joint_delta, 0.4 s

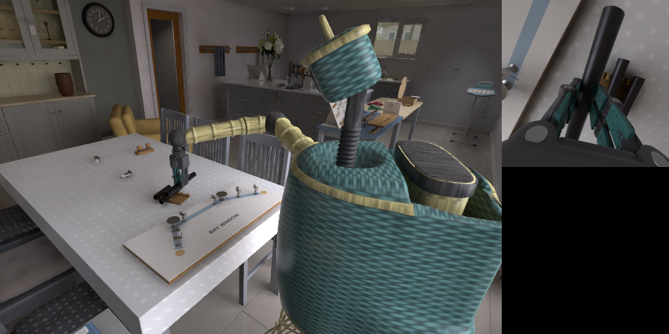R joints 104 63 71 96 95 83 -52, 759 -450 852, 1 0 -100, 99 -12 1, 27. Torso joints 536. Base. Camera 126 649 1483, 22 -89 -40, -97 -25 2

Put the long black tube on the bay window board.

R517543514637495526709473 T501 B500500500
